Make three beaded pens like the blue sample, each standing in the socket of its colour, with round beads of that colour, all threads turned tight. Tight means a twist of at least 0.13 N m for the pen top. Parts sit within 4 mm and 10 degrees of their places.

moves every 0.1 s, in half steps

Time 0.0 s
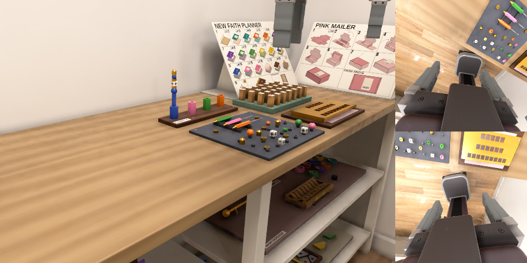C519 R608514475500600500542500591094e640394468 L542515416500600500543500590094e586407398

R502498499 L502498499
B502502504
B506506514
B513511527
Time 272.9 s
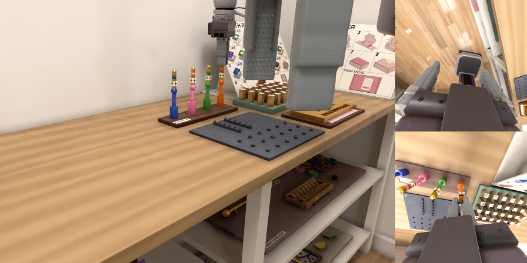C519 R519542526500600501545500589012e556441484 L517515317500600499485501599094e569413327

R501500499500612500500
R503500500500610500500
R503500500500612500500
R503500497501612501500
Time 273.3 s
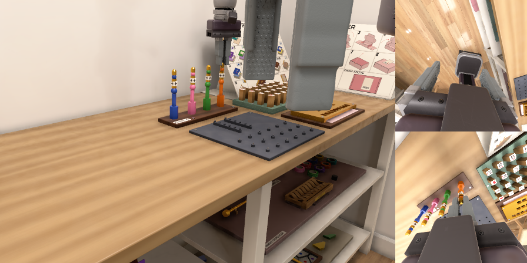C519 R519542526500600500596500528012e556441484 L517515317500600499485501599094e569413327

R503500497501610501500
R503500497501610501500
R503500500500610500500
R503500500500612500500
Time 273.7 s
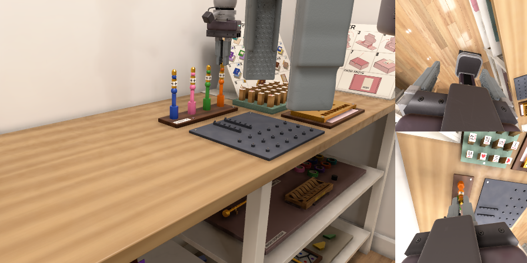C519 R519542526500600501586500449012e556441484 L517515317500600499485501599094e569413327

R501500499501612501500
R503500497501612501500
R503500497500612500500
R503500500500612500500
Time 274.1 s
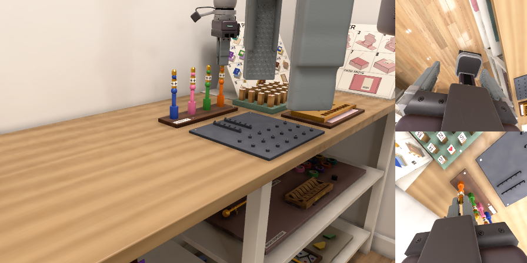C519 R519542526501600500520500402012e555441484 L517515317500600499485501599094e569413327

R501500499501612501500
R501500499501612501500
R503500497501604499500
R503500500500564500500
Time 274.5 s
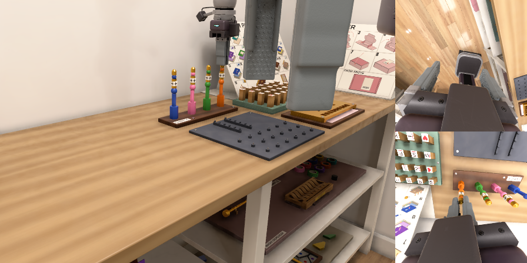C519 R519542526501600500447501415012e555441484 L517515317500600499485501599094e569413327

R503500500500526500500
hold
R503500497
R503500497500500500510
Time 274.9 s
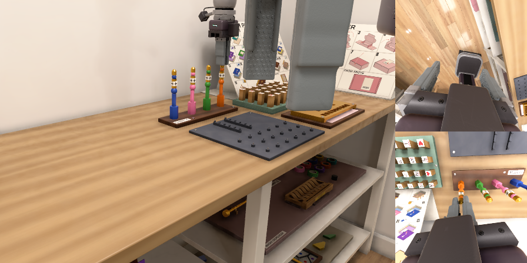C519 R519542526501600500443500418012e555442484 L517515317500600499485501599094e569413327

hold
hold
hold
R503496497500492500500
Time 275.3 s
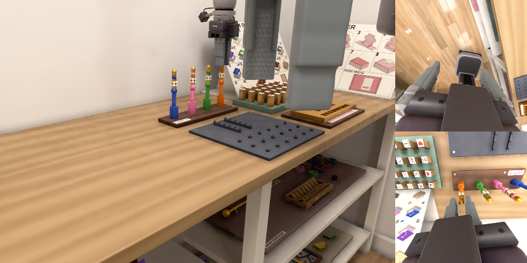C519 R519542526501600500443500418022e555442484 L517515317500600499485501599094e569413327

R503496497500454500500
R501498499500412500500
R503498500500394500500
R503498500500390500500
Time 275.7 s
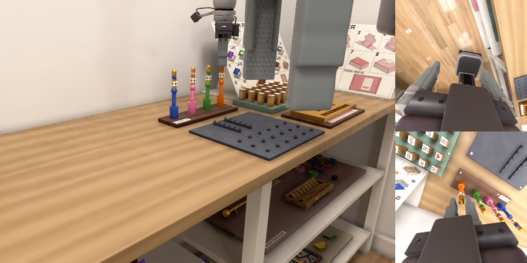C519 R519542526501600501503500400022e555442484 L517515317500600499485501599094e569413327

R501498499500390500500
R501498499500390500500
R503498497499390501500
R503500497499390501500
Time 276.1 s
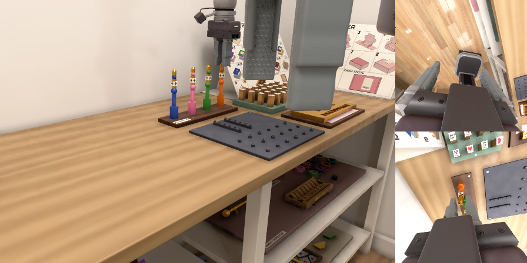C519 R519542526500600501576500435022e555441484 L517515317500600499485501599094e569413327

R501500499500390500500
R503498500500390500500
R501498499499388499500
R503498497499390499500
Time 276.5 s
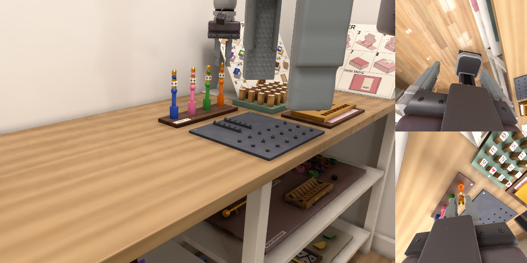C519 R519543526500600500599500513022e555442484 L517515317500600499485501599094e569413327

R503498497500390500500
R503498500500392500500
R503498500500390500500
R501498499500390500500
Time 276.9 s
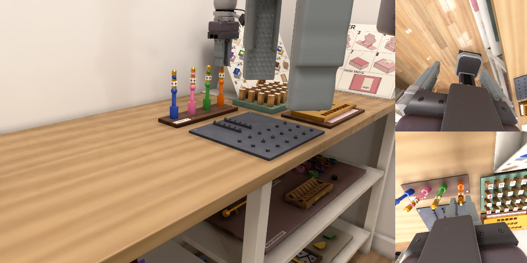C519 R519543526500600500558500581022e555442484 L517515317500600499485501599094e569413327

R503498497500390500500
R503498497499390499500
R503498497499390499500
R501498499500390500500
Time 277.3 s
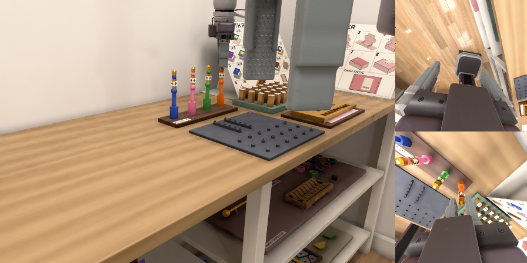C519 R519543525501600500479500598022e555442484 L517515317500600499485501599094e569413327

R501498499500388500500
R503498500500390500500
R503498500500392500500
R501498499500392500500
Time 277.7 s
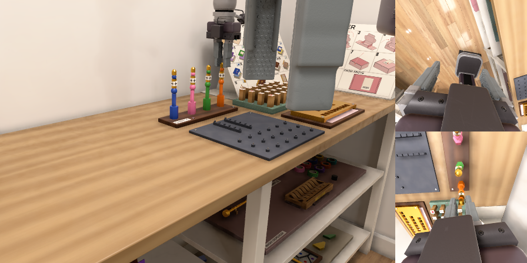C519 R519543526501600500414501551022e555442484 L517515317500600499485501599094e569413327

R501498499499390501500
R501498499499388501500
R504498498500390500500
R503498497500398500500
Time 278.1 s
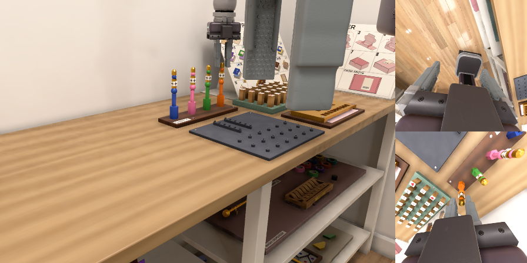C519 R519543526501600500404501472022e555442485 L517515317500600499485501599094e569413327

R501498499500434500500
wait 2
R504498498500500500500
hold
R501496499
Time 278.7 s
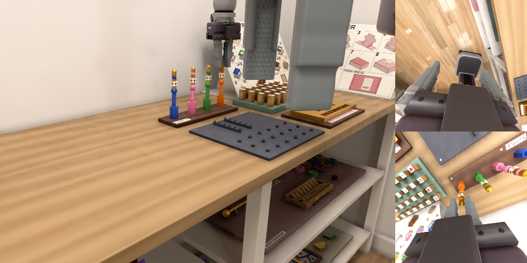C519 R519543526501600500411501454022e555442485 L517515317500600499485501599094e569413327

R501496499500500500487
hold
hold
hold
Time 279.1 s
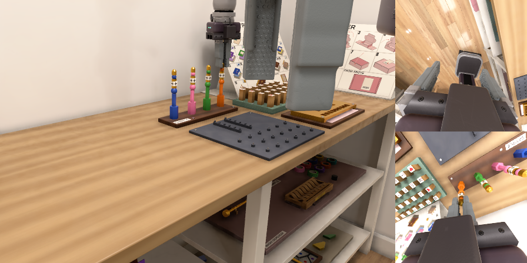C519 R519543526501600500411501454012e555442485 L517515317500600499485501599094e569413327

R501498499501508501500
R501498499501546501496
R503498497500588500500
R501498499500608500500
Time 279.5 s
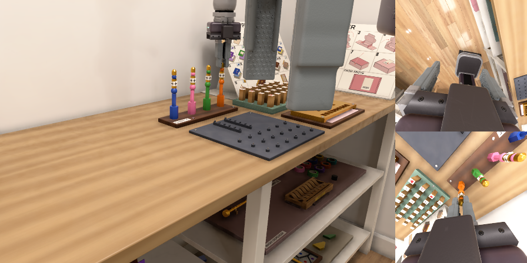C519 R519543526501600500401501486012e555442485 L517515317500600499485501599094e569413327

R501498499501610501500
R501498499501610501500
R501498499500610500500
R501498499500610500500
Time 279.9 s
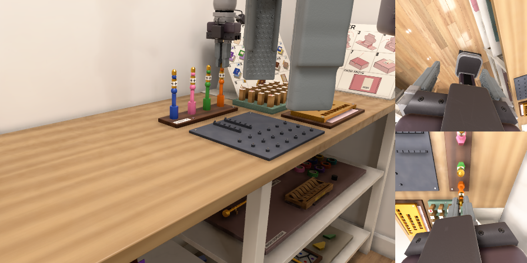C519 R519543526501600500422501563012e555442485 L517515317500600499485501599094e569413327

R501498499503612500500
R503498497503610500500
R504498498501610501500
R503498500500610500500
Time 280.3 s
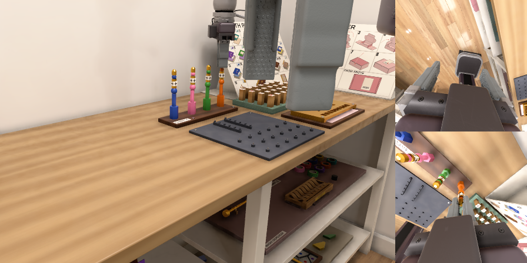C519 R519543526500600500494500600012e555442484 L517515317500600499485501599094e569413327

R501498499500610500500
R501498499501608501500
R501498499501610501500
R503498500500612500500
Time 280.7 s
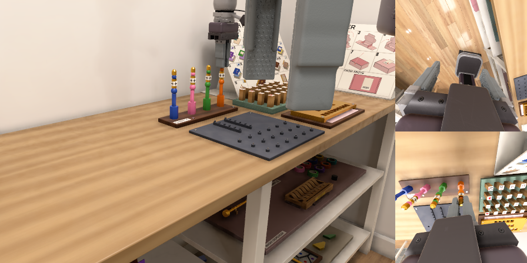C519 R519543526500600500569500572012e555442485 L517515317500600499485501599094e569413327

R503498500500612500500
R501498499503610500500
R503498497503610500500
R503498497501610501500
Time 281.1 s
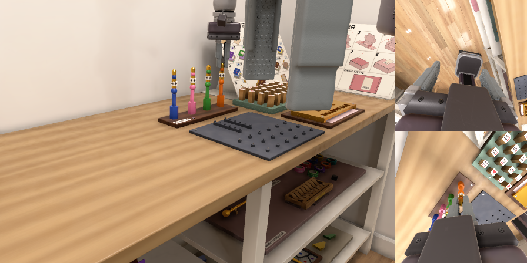C519 R519543526501600501600499496012e555442484 L517515317500600499485501599094e569413327

R503498500500608500500
R503498500500610500500
R501498499501610501500
R503498497503610500500
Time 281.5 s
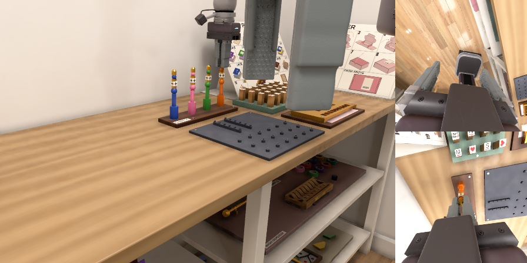C519 R519543526500600500573500431012e555442485 L517515317500600499485501599094e569413327

R503498497501610499500
R501498499500610500500
R503496500501610501500
R503496500503610500500
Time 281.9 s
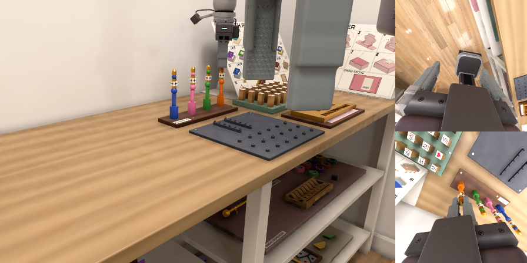C519 R519543526501600500498500400012e555442485 L517515317500600499485501599094e569413327

R501496499503602500500
R501498499501564501500
R501498499500522500500
hold
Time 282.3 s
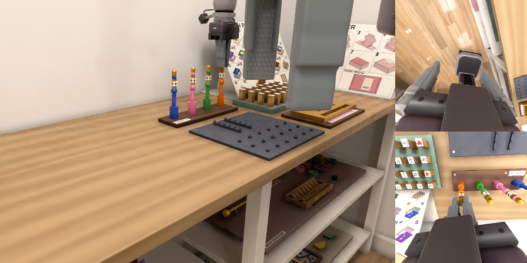C519 R519543526501600500443501418012e555442485 L517515317500600499485501599094e569413327

hold
R504496498501500501510
hold
R501498499500500500500
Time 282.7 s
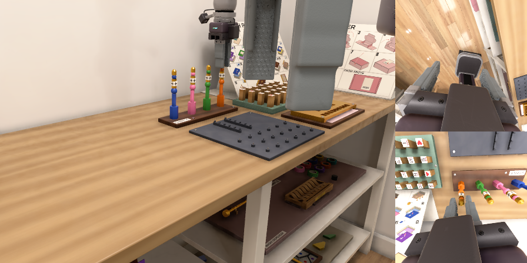C519 R519543526501600501443501418022e555442484 L517515317500600499485501599094e569413327

R501498499
R501498499500492500500
R501496499500454500500
R503496497500412500500
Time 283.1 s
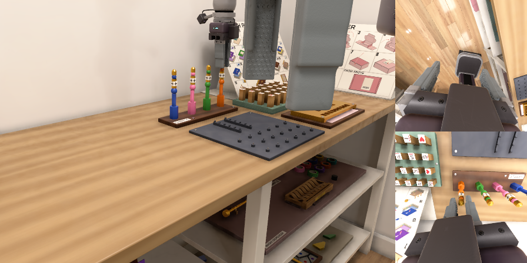C519 R519543526501600500448501415022e555442484 L517515317500600499485501599094e569413327

R504496498500394500500
R504498498500390500500
R501498499497390500500
R501498499497390500500
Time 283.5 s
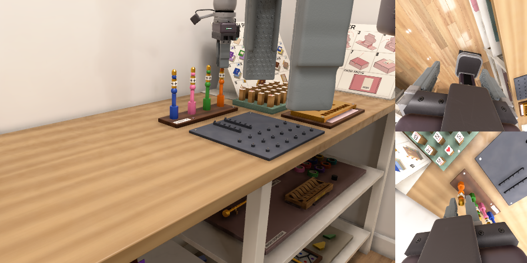C519 R519543526501600500534500406022e555442484 L517515317500600499485501599094e569413327

R501498499500390500500
R503496497500390500500
R503496497500390500500
R503496500499390501500
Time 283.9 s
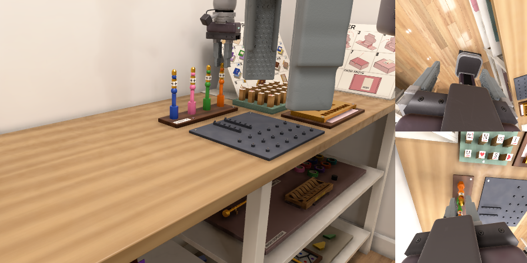C519 R519543526501600501588500452022e555442484 L517515317500600499485501599094e569413327

R503498500499390499500
R501498499499390499500
R503498497500390500500
R503496497500392500500
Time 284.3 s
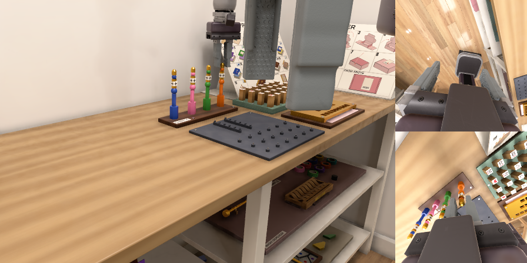C519 R519543526500600500595499532022e555442484 L517515317500600499485501599094e569413327

R503496497499390499500
R501496499499388499500
R503498500499390501500
R504498498499390501500
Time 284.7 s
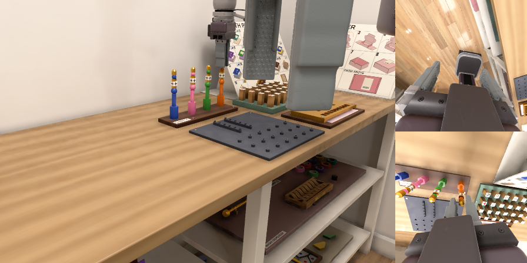C519 R519543526500600500530500595022e555442485 L517515317500600499485501599094e569413327

R503498497500390500500
R501498499500392500500
R501498499500392500500
R503496497500390500500
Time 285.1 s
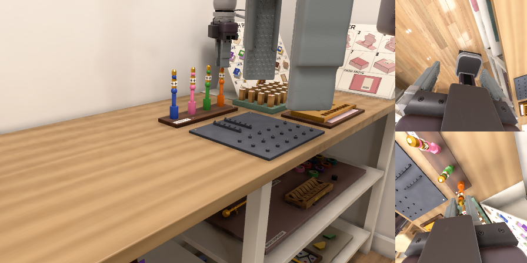C519 R519543526500600500451500587022e555442485 L517515317500600499485501599094e569413327

R503496497500388500500
R503498500500390500500
R503498500500390500500
R501496499500390500500
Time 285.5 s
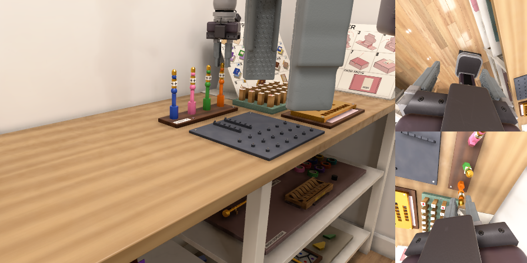C519 R519543526501600500403501523022e555442485 L517515317500600499485501599094e569413327

R503496497500388500500
R503498497499396499500
R501498499500436500500
R501496499500478500500
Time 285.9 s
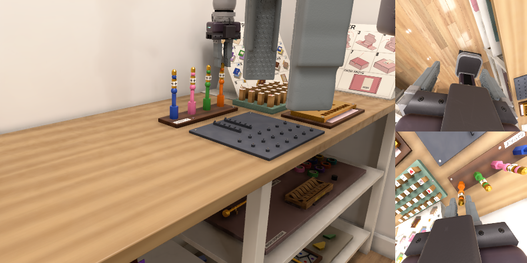C519 R519543526501600500411501455022e555442484 L517515317500600499485501599094e569413327

hold
hold
R503498500
hold
R501498499499500501487
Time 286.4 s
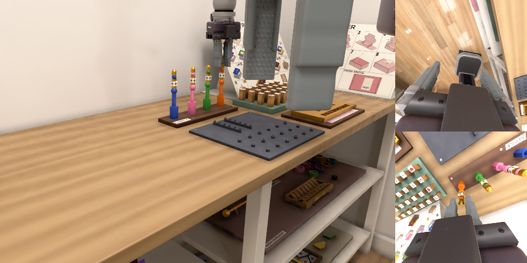C519 R519543526501600500411501454022e555442485 L517515317500600499485501599094e569413327

hold
hold
R503498497501500501496
R503498497501526501500
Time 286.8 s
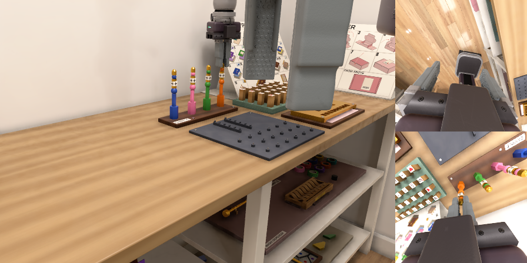C519 R519543526501600500410501456012e555442485 L517515317500600499485501599094e569413327

R503498500501570499500
R503498500501600499500
R501498499501608501500
R503498497501608501500
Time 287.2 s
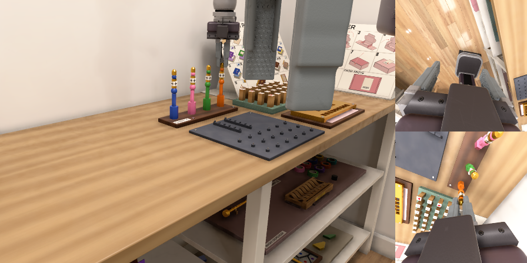C519 R519543526500600500404500526012e555442485 L517515317500600499485501599094e569413327

R503496497500610500500
R501496499500612500500
R501498499501612499500
R501498499501610499500
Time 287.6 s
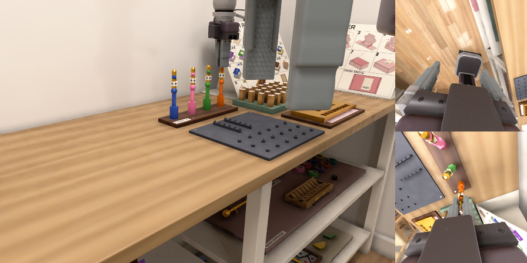C519 R519543526501600500455500589012e555442485 L517515317500600499485501599094e569413327

R501498499501608501500
R503496500501610501500
R504496498501610501500
R501496499501610501500
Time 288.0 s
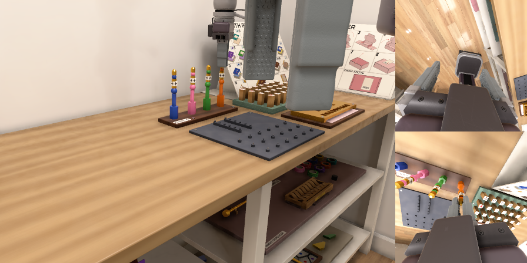C519 R519543526500600500535500594012e555442485 L517515317500600499485501599094e569413327

R501498499501610499500
R501498499501608499500
R503498500501610501500
R504498498501610501500
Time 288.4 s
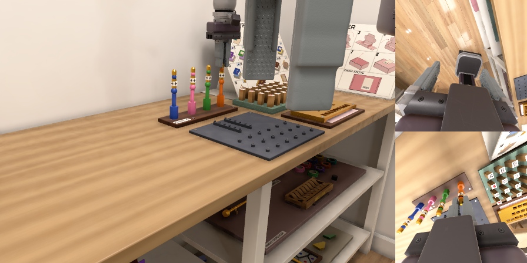C519 R519543526501600500593499538012e555442485 L517515317500600499485501599094e569413327

R504496498501610501500
R501496499501610499500
R501496499501612499500
R501498499503610500500
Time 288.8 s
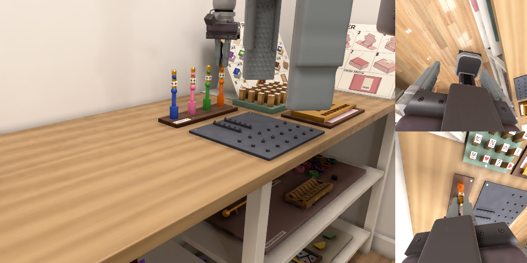C519 R519543526501600500590499457012e555442485 L517515317500600499485501599094e569413327

R504498498501610501500
R504498498501610501500
R501496499501610501500
R501496499501610499500
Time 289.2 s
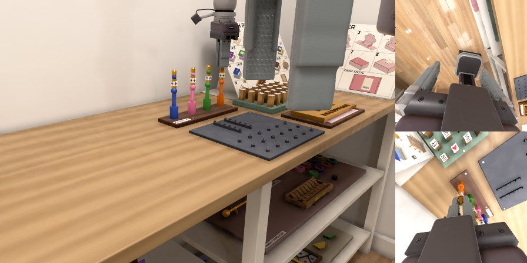C519 R519543526501600500529500404012e555442485 L517515317500600499485501599094e569413327

R501496499501608499500
R501498499501608501500
R504498498501610501500
R504498498503586500500
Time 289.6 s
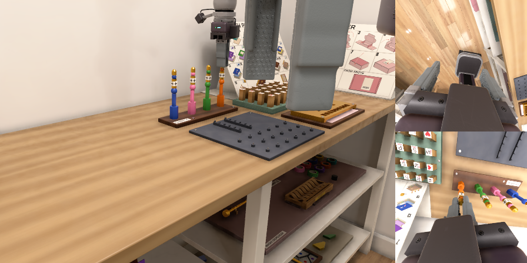C519 R519543526501600500452500412012e555442485 L517515317500600499485501599094e569413327

R501496499501542499500
hold
hold
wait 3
R504496498
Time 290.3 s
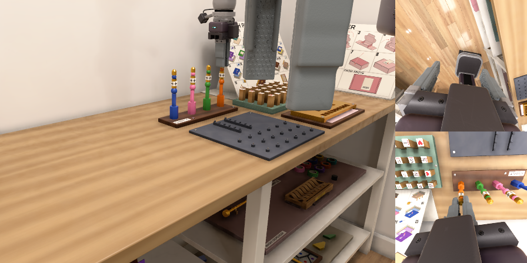C519 R519543526501600500443501418012e555442485 L517515317500600499485501599094e569413327

hold
R503496497
hold
hold
R504496498500500500510
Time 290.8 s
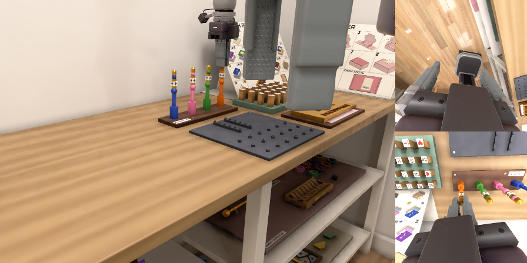C519 R519543526501600500443501418012e555442484 L517515317500600499485501599094e569413327

hold
hold
hold
R501498499500492500500
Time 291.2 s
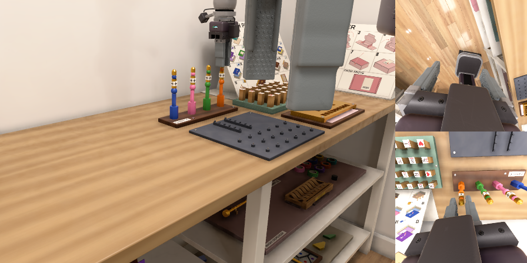C519 R520543526501600500443501418022e555442484 L517515317500600499485501599094e569413327

R501498499500454500500
R501498499499414501500
R503498497499394501500
R503498497500390500500
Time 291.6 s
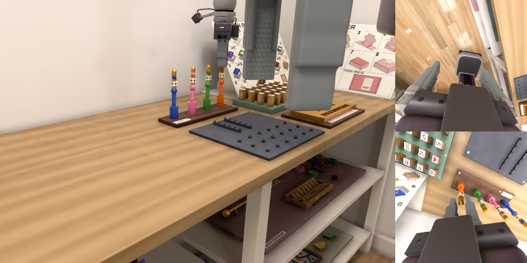C519 R519543525501600500494500400022e555442485 L517515317500600499485501599094e569413327

R501496499500390500500
R501496499499392501500
R503498500497392500500
R504498498499390499500
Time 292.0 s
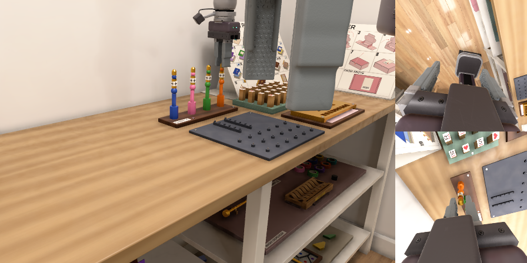C519 R519543526501600500570499428022e555442485 L517515317500600499485501599094e569413327

R503498497500390500500
R501496499500390500500
R501496499500390500500
R503498497497390500500
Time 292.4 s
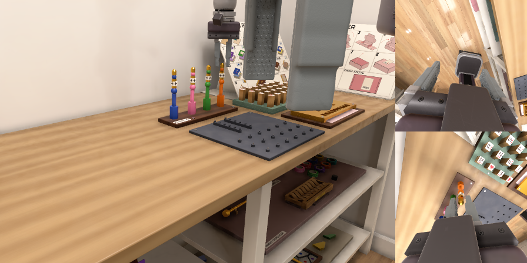C519 R519543526501600501600499503022e555441484 L517515317500600499485501599094e569413327

R503498497497390500500
R503496500500392500500
R503496500500392500500
R503498497499390499500
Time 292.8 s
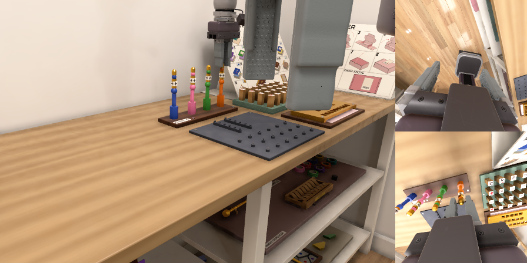C519 R519543526501600500566499575022e555441484 L517515317500600499485501599094e569413327

R501498499500390500500
R501498499499390501500
R503498497499390499500
R501496499500390500500
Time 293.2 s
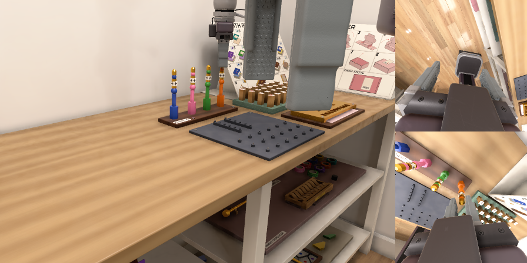C519 R519543525501600500499500600022e555441485 L517515317500600499485501599094e569413327

R501496499500390500500
R504498498500390500500
R504498498500390500500
R501496499497390500500
